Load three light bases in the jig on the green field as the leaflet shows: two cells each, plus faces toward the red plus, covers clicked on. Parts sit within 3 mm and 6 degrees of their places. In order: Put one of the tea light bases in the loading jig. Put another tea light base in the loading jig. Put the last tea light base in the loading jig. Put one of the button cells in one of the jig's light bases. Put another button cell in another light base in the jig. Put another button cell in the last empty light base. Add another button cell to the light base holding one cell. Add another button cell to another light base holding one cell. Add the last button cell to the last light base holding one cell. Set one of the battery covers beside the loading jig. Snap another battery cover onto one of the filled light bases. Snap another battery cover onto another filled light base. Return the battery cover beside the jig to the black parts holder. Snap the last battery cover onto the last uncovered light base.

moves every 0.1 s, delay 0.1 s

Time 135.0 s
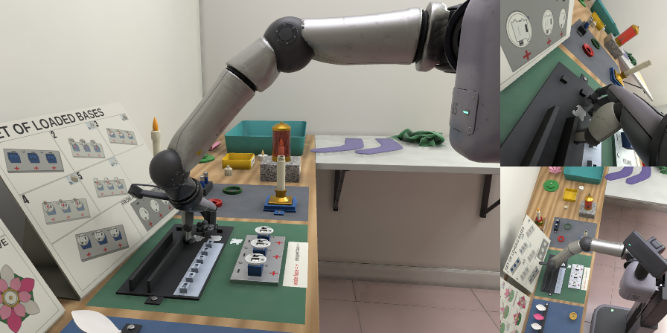C514 R473588440500600500543500590015t514520590i514559591m506536563r492534556e517492426

Ri500497501
Rt500499500i500499500m500500499
Rt500501499i500497499m500500498r500500498
Rt500502499m500500497
Ri500497500r500500497
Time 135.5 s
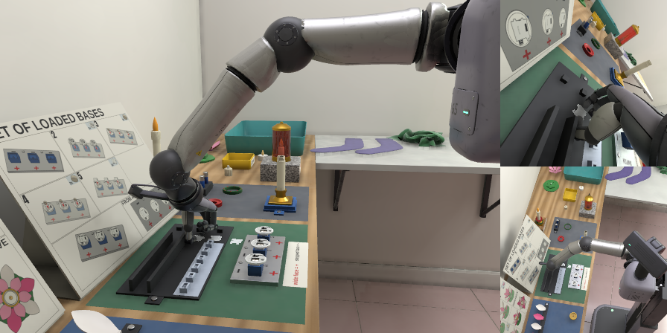C514 R473588440500600500543500590009t514524589i515555590m506536562r492534555e517492426

Rm500500497
Rm500500497r500500498
Rt500502500r500500498
Ri500496500m500500497r500500498
hold
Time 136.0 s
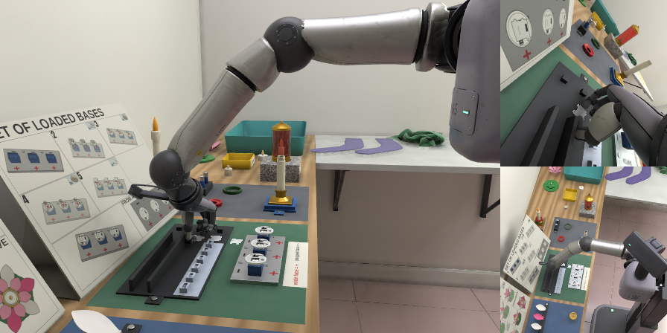C514 R473588440500600500543500590009t514524590i515554590m506536557r492534551e517492426

R501500498t501503499r500501498
R501499498m500501498
R501497498
R501495499
R501494499
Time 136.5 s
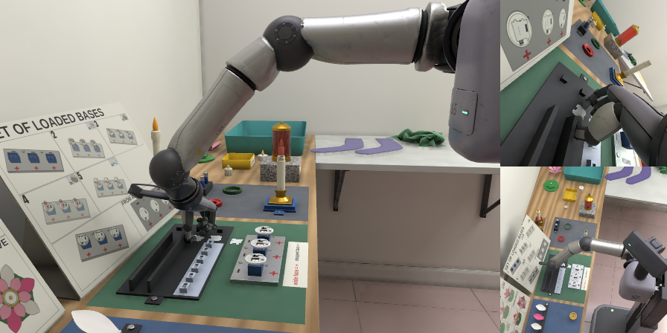C514 R473587440500600500543500590009t515524590i515554591m506537554r492535549e517492426

R500494500
Rt500503499i501496498m500500501
hold
Rt499503499
R501499499i500497499m500500501
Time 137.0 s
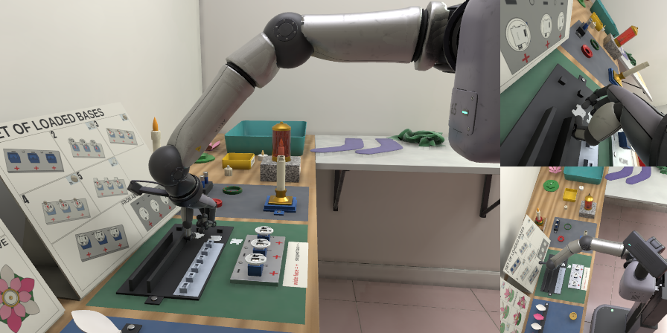C514 R473586440500600500543500590009t515524590i515554591m506537555r492535549e517490426

Rr500500501
Rm500500501
R501498499t500502500m500500501
R501495499m500499502r500500501
R501490499500500502500
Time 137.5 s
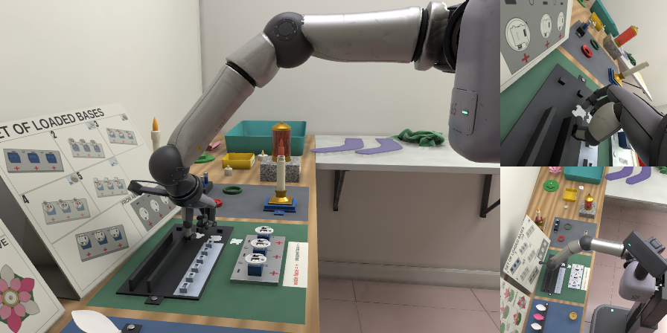C514 R473586440500600500543500590009t514524591i515554592m506537556r492535550e517490426

R502485499501499505500i500498499
R502482498503496510500t500502499i500499499m500500501r500499501
R504481496505492515500t500501499m500500502r500499502
R506484494507486518500i500499500
R508488491508479517500e503464474
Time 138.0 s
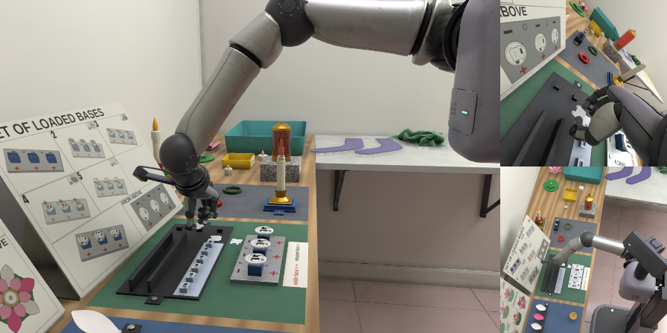C514 R473580439487599503538502593009t514524591i515554591m506536558r492534552e518481426

R509492488510471514500t500502499i500498499e502471464
R510494485512463510500e502478457
R512495483514456506500e502486457
R513495481517450502500e502492473
R513495479518445500500t501502499e501497485
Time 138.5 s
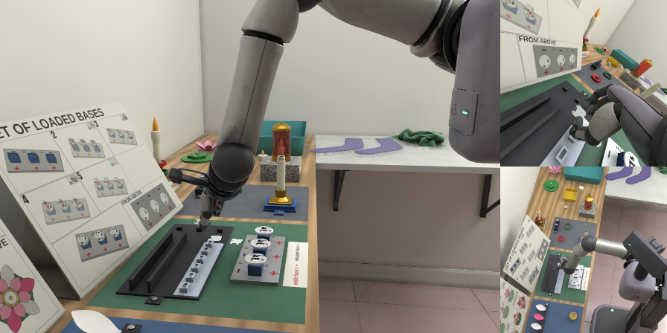C514 R476577434468594507490489599009t514524591i515554591m506536559r492534552e519469413

R512496478519442498500t501503499m500500499e500500502
R511497476519439496500r500500499e500500504
R512497476519438495500t500503499i500497499e500500502
R512497475518437493500m500500499
R512498475517437492500r500501499e502494507
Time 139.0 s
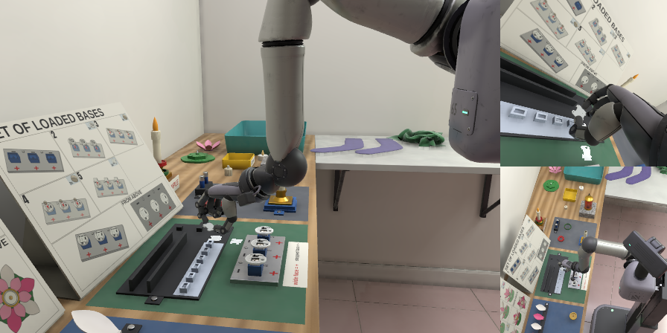C514 R481575426467594505419469551008t515524591i515554591m506536558r492534552e519468410

R512498476516437491500e504490514
R512498477515437491500t500502499e504490513
R511498478514436490500e504491505
R511498478513435490500i500498499r500500501
R510498479511437490500m500500501
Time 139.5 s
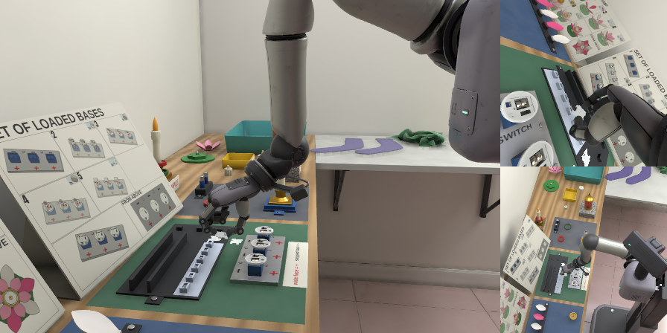C514 R487575415478597500411480460008t514524591i515553591m506536558r492535551e521465412

R510499481509440490500
R509499483507446491500r500499501e500501497
R507500485506452491500t500501500e499503496
R506501487504460492500m500500501e498505499
R505503489503468492500e497507498
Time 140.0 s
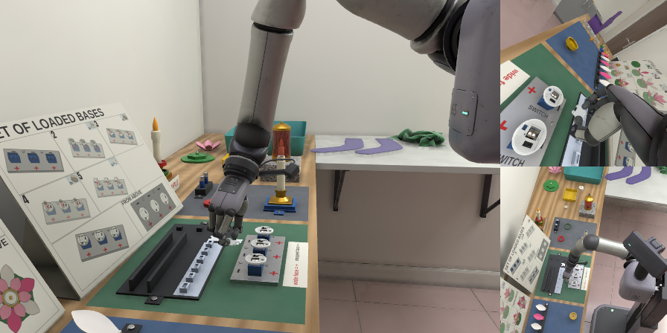C514 R491575407492600499467496406008t514524591i515553591m506536559r492534552e521464411

R504505492502477494500i500499500e496510496
R502506495501485495500
R501506497500492497500
R501504498r500500501
R500502499m500500501
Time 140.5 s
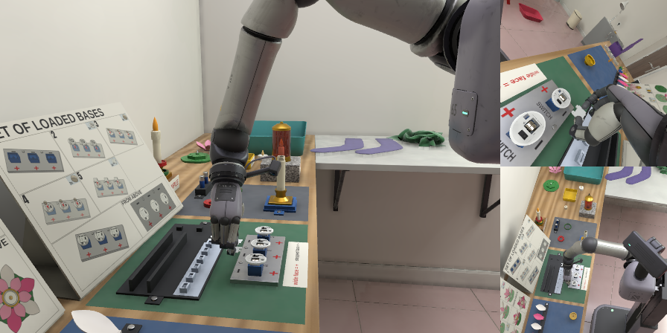C514 R493577405500600500494500400008t514524591i515553591m506536559r492534553e520468409

R501501499
Rr500500501
Rm500500501
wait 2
R503500499
R507500498500502500500
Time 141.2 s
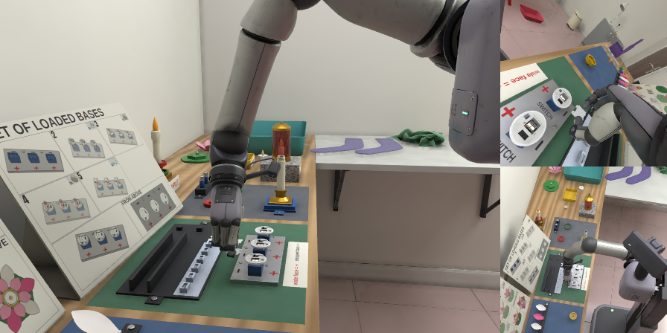C514 R493578405500600500495500400009t514524591i515553592m506536561r492534554e519469409

R513500497501503500500
R518500496501504500500r500500501
R520500496500504500500
R520501496500504500500
R516501497500503500500
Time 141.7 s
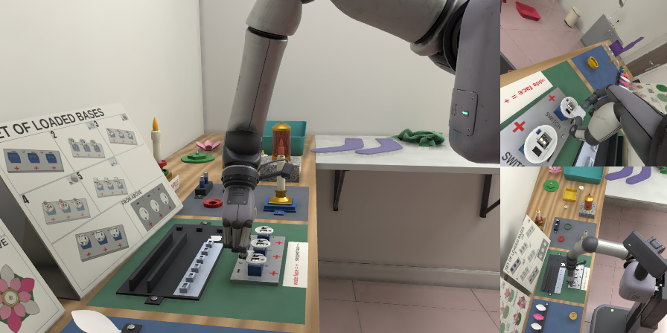C514 R499578404500600500490500400009t514524591i515553592m506536561r492534555e520467410

R511501498m500500501
R506501499500501500500
R502501499
R501502499500501500500
R500502499
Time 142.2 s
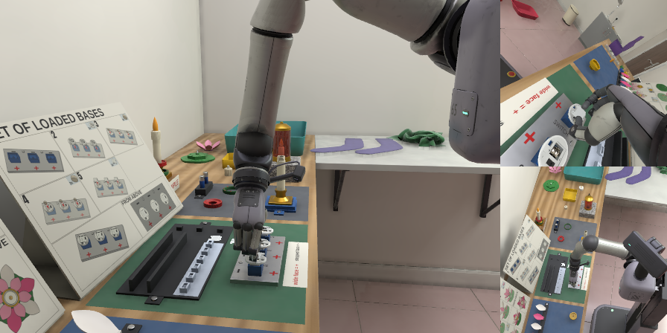C514 R502579403500600500488500401009t514524591i515553592m506536562r492534555e521465411

R501502499
Rt500501500i500499500
Rt500501500i500499500
Rt500499500i500501500
Rt500497500i500502500
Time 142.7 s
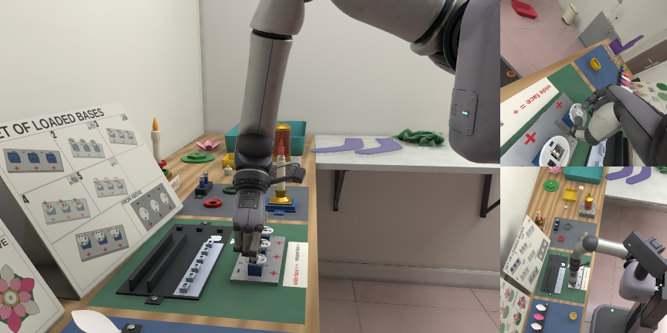C514 R502579403500600500487500401009t514524591i515553592m506536562r492534555e520466411

Ri500503500
Rt500498500i500503500
hold
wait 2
R500498499t500501500
R500496500
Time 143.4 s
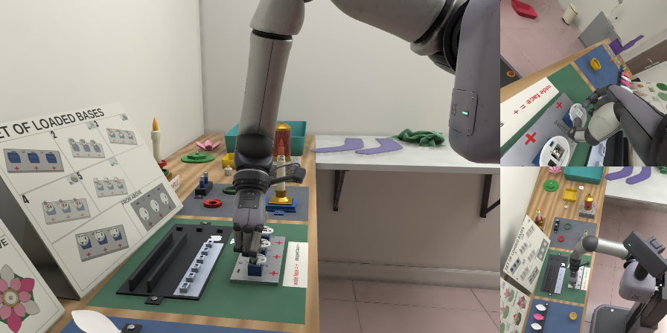C514 R502579403500600500487500401013t514521591i515557592m506536562r492534555e520466411

R500494501502500500500
R501494503503500500500
R501496506507500500500e503492498
R501498509510500499500e504491501
R501499510511500498500e504491501
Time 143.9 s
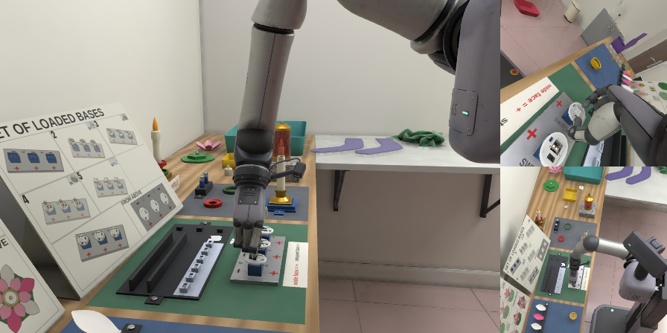C514 R502578405500600505487505401012t514522591i515557592m506536562r492534555e521464410

R501500510511500498500e503494499
R501501507508500499500e502496500
R501502504e501498503
R501502501502500500500e500500504
R501502500e499501503
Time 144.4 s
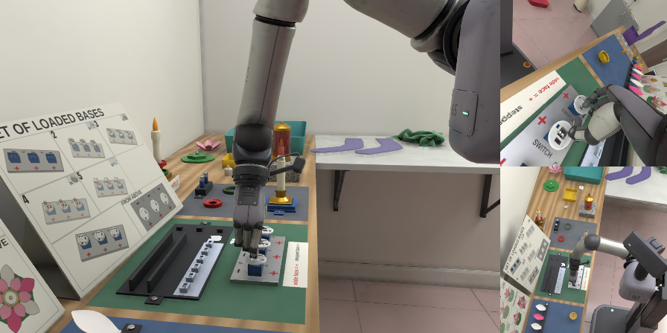C514 R502578409502599517487517402012t514522591i515557592m506536562r492534555e522462410

R500502499e499502502
R500502499
R500503499
R501504500i499501500
R501506500
